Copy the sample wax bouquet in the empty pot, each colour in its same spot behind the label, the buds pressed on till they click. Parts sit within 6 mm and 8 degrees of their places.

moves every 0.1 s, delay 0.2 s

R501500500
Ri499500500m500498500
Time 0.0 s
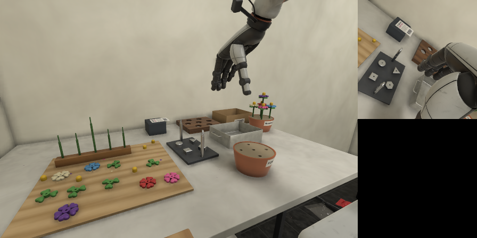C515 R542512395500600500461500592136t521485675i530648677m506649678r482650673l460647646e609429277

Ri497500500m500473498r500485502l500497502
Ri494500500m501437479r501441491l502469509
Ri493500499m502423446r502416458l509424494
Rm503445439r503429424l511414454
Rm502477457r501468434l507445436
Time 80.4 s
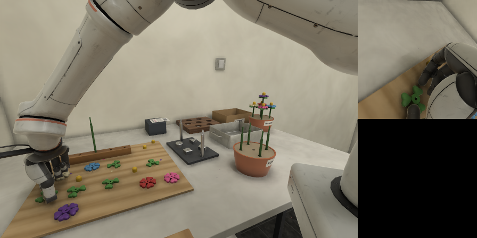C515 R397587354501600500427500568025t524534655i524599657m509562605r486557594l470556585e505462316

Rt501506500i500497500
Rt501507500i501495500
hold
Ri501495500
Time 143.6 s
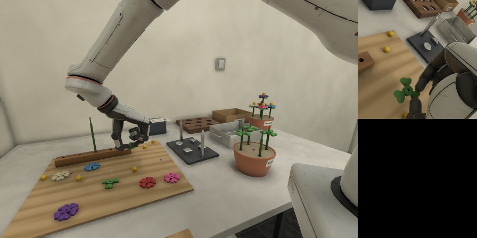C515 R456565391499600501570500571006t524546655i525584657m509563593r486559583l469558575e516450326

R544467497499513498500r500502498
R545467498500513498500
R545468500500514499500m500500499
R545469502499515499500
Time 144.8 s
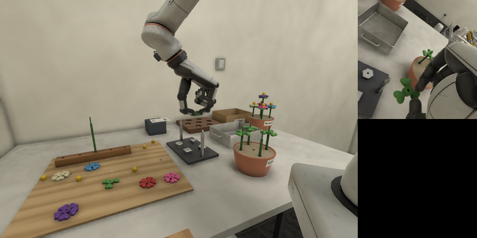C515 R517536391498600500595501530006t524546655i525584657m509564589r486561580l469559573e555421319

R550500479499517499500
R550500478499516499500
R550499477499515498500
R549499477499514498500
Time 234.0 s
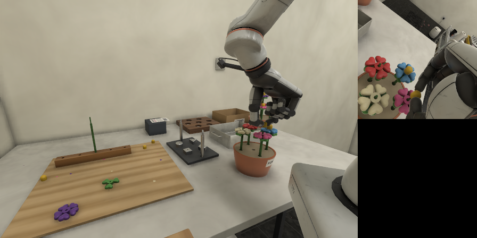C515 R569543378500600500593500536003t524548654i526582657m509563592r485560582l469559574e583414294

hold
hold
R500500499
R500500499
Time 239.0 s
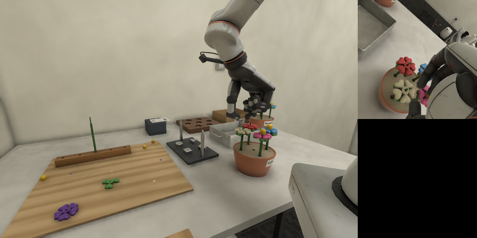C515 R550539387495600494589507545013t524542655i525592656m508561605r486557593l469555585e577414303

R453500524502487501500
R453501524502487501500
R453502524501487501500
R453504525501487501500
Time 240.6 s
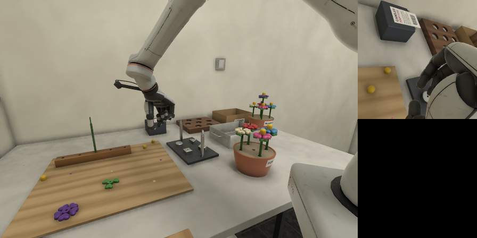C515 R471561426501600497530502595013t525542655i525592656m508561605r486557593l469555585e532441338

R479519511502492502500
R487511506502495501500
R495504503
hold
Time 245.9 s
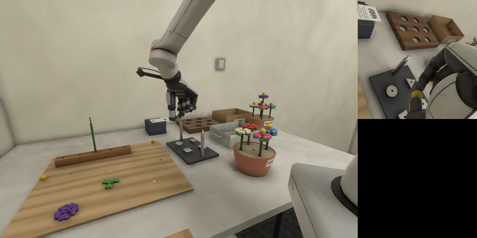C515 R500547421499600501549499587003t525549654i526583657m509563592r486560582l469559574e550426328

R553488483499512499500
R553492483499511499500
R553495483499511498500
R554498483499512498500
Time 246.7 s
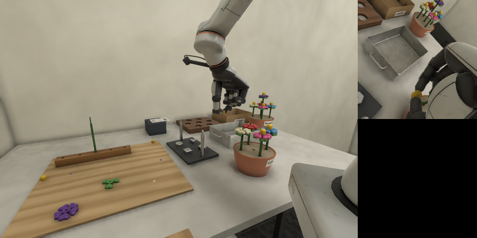C515 R545539408498600500575501566003t525549654i526583657m509563592r486560582l469559574e572416312

R538500488500509498500
R525499492499506498500
R514500495499503498500
R506500498
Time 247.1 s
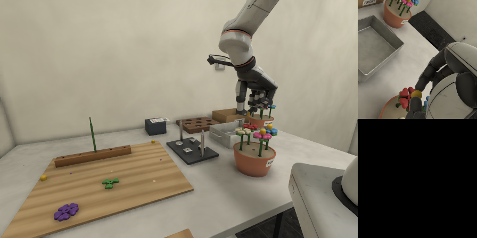C515 R567539401499600500585501553003t525549654i526583657m509563592r486560582l469559574e578414304

hold
hold
hold
hold
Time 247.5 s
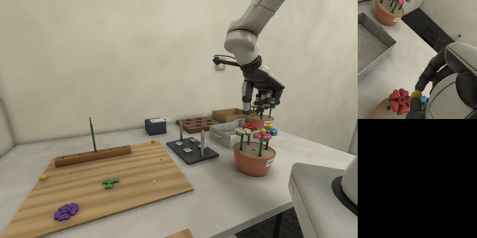C515 R570539401500600500585500552003t525549654i526583657m509563592r486560582l469559574e578414303

hold
R499501500
hold
hold
hold
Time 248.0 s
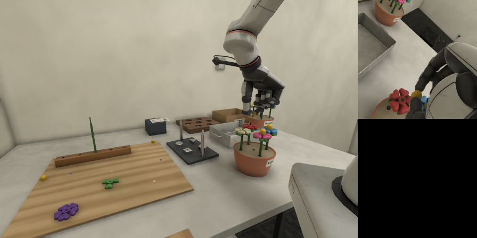C515 R570540401500600500585500552003t525549654i526583657m509563592r486560582l469559574e578414304

R498504502
R496509504
R496513504
R498514502
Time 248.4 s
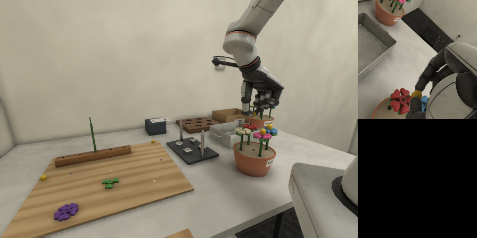C515 R569540401500600500585500552003t525549654i526583657m509563592r486560582l469559574e578414305

R500512500
R500508500
R500504499
hold
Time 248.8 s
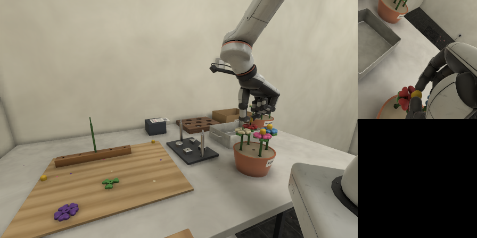C515 R568546402501600499585500552003t525549654i526583657m509563592r486560582l469559574e575415310

hold
R501499500
Rt501505498
R500501500499500501500t502508497i501492496m500500501
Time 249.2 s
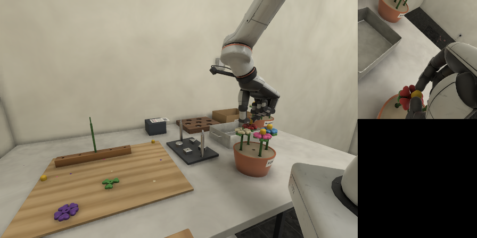C515 R568547402500600500585500552003t525549654i526583657m509563592r486560582l469559574e575415311

R500503500498500501500t502512495i502489494m500500499
R500505500498500501500r499501498l500500499
R500506500498500501500i502489495m500500498
R500507499l500501498
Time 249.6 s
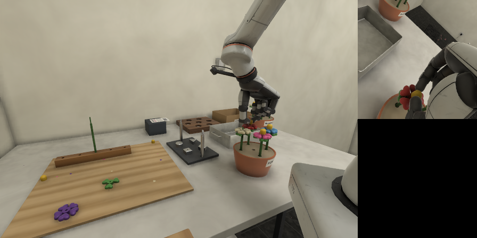C515 R568548402500600498585501552002t525550654i525583656m509563592r486560582l469559574e575415311

R500508499m500501499r500501499
R501507499496500503500m500501499r500501499
R501505499493500506500
R501501499496500504500
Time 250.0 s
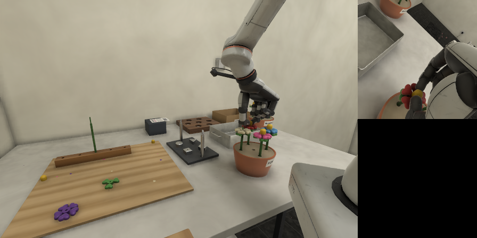C515 R568550403499600497585503552002t525550653i526583656m509564590r485560580l469560573e574416313

R500497498501500500500
R499493498
R500491499
R500494500
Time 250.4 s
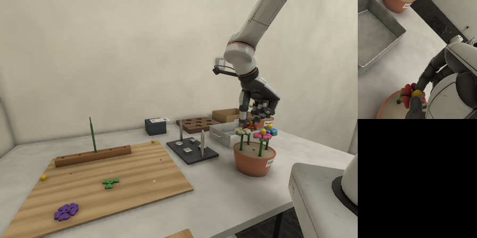C515 R568549402494600492585509552002t525550654i525583656m509564589r485561580l469560572e575416313

hold
R500499499
R500499499
hold
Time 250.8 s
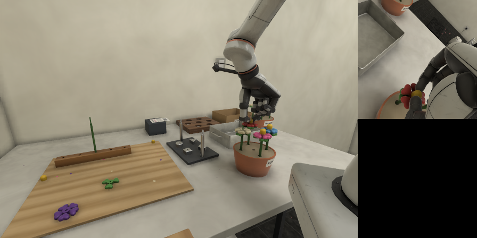C515 R568547402495600493585508552002t525550654i525583656m509564589r485561580l469560572e576415311

hold
R500503500
R500506500t501509497i502491496
Rt500503499i500497499
Rt500499500i500501500
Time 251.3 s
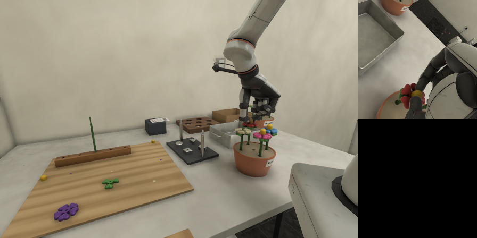C515 R568548402495600493585508552002t525550654i525583656m509564589r485561580l469560572e575415312

hold
R500500499t500498499i500502499
Rt500498499i500502499
Rt500497500i499503500
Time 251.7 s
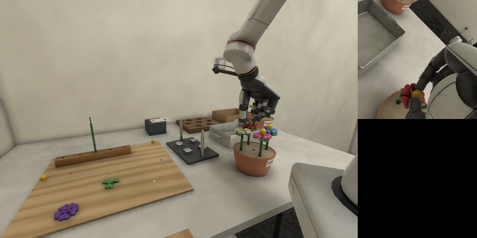C515 R568548402495600493585508552005t525548655i525584657m509564589r485561580l469560572e575415312

Rt500499500m500499504r500499502l500499502
Rm500499508r500500505l501497507
Rt499500500m500499508r500498505l501498505
Rm500500509r500498509l501498507
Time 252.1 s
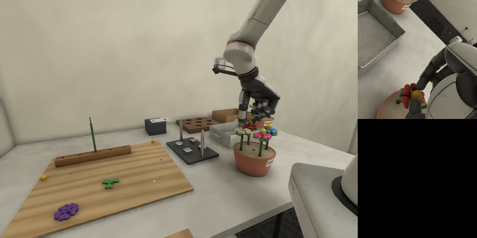C515 R568549402495600493585508552009t525545654i525587656m509564590r486561580l468560573e575415312

Rm500499507l500500504
Rm500498506r500499506l500500504
R500498500m499500503r500500503l501500502
R500493500m499500502r500500502l501500502
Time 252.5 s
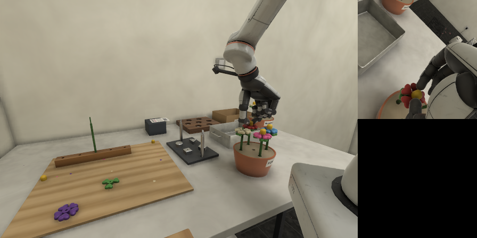C515 R568549402494600493585508552008t524545654i525588657m509563601r486558590l469556581e575415312

R498486500t500497501i500503500r500499502l501499501
R490479504500498500500l501499501
R479476510500496499500t500497500m500500501l501499501
R466485516500494499500
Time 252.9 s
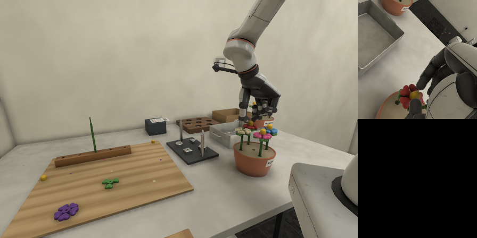C515 R568546402494600493585508552009t524545654i525589657m509562605r486558593l469556583e576415310

R455495522501492500500
R450500524501491500500
R450500523501490500500
R450500523501490501500
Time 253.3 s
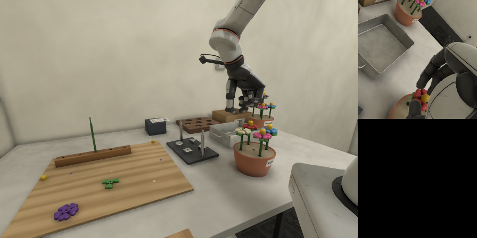C515 R554539409496600493580507559013t524542654i525591657m509562605r486557594l470555584e573416313

R450500524501490501500
R450500524502490501500
R450500523502490501500
R451500523502490501500
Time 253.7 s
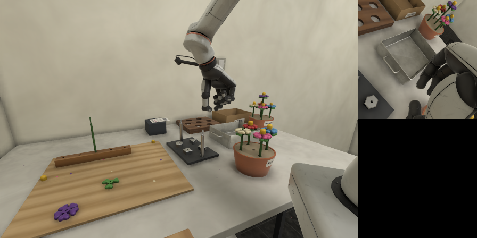C515 R531539419498600494571506570013t524542654i525591657m509562605r486557594l470555584e563420323

R451501523502491501500
R451504523502490501500
R451507523502489501500
R452513523502489502500
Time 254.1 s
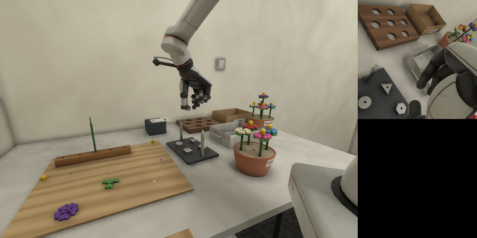C515 R509539429500600495560504580013t524542654i525591657m509562605r486557594l470555584e553426332

R454519522502490502500
R457526520502489501500
R460531518502489501500
R465536517503489501500
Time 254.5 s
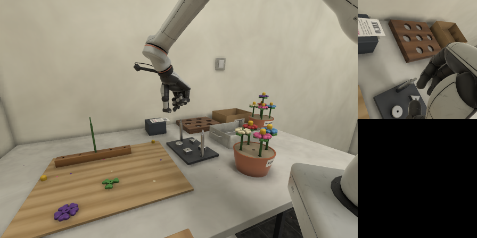C515 R488545438500600496547503588013t524542654i525591657m509562605r486557594l470555584e541437340

R469540515503490502500
R473540512502491502500
R478538510502492502500
R485528507502494501500
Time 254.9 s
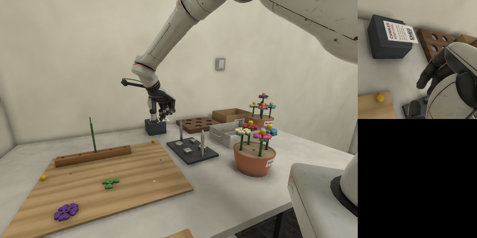C515 R472560446501600498533502595013t524542654i525591657m509562605r486557594l470555584e531451348

R492517504502496501500
R496507501
hold
hold
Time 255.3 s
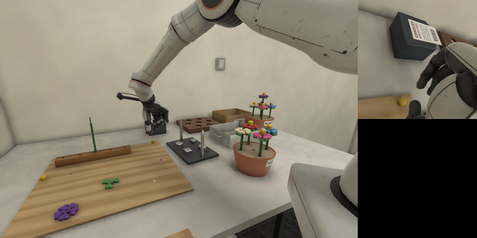C515 R464573449501600499524501597013t524542654i525591657m509562605r486557594l470555584e526460352

hold
R501499500
R501500500
R501506499
R501513499
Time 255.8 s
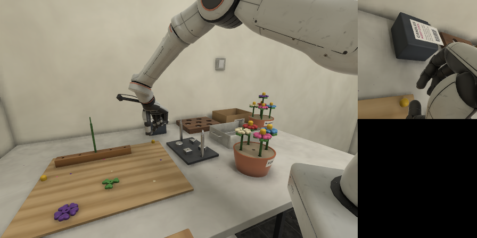C515 R464574449500600500523500597013t524542654i525591657m509562605r486557594l470555584e526461352

R501522499
R501527499
R501522499
R501513499
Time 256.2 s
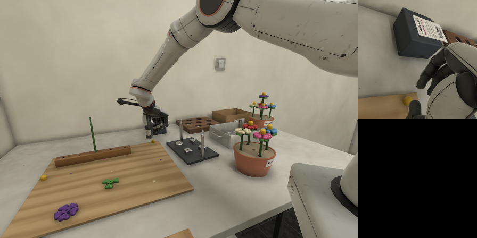C515 R464580449501600500523500597013t524542654i525591657m509562605r486557594l470555584e525464353

R501505499
hold
hold
Rt500504500i500497500
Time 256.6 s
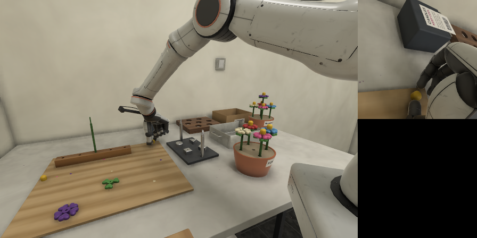C515 R464587449500600500523500597013t524542654i525591657m509562605r486557594l470555584e524468354

Rt500507500i500495500
Rt500506500i500495500
Ri500495500
Ri501494499
Rt500501500
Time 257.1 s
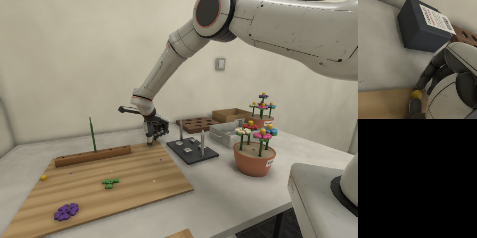C515 R464587449500600500523500597005t524548654i525587657m509561605r486557594l470555584e523468354

Rt500498500i500499499
Rt500501499i500498499m500500498r500501498l500500499
Rt500502498m500500495r500500496l501500496
Rt501504499i501496499r500500496
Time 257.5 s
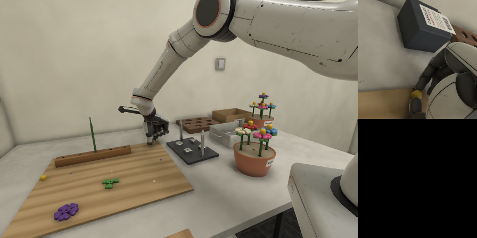C515 R464587449500600500523500597003t524548655i526584657m509561605r486557594l470555584e523468354

Rt501504499m500500495r500500496l501501496
Rm500500496r500500496l501501496
Rm500500496r500500496
Rm500500496r500501496l500501497
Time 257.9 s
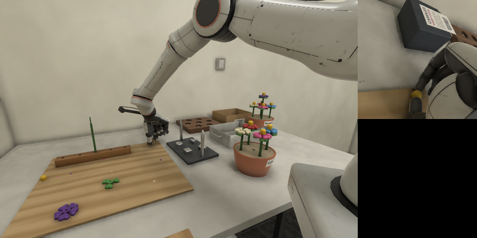C515 R464587449500600500523500597003t525548654i526583657m509562600r486557590l470556580e523468354

Rm500500496r500501496l500501497
R501498499
Rm500501497r499501498l500501498
hold
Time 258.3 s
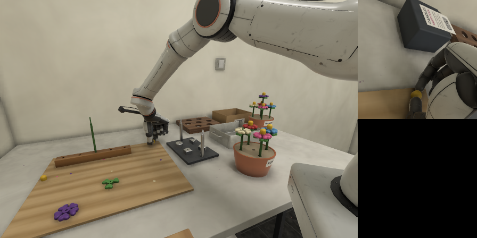C515 R464587449500600500523500597003t525548654i526583657m509562595r486557584l470557576e523468354

Rm500501498r499502499
hold
hold
R501492499
R501485499
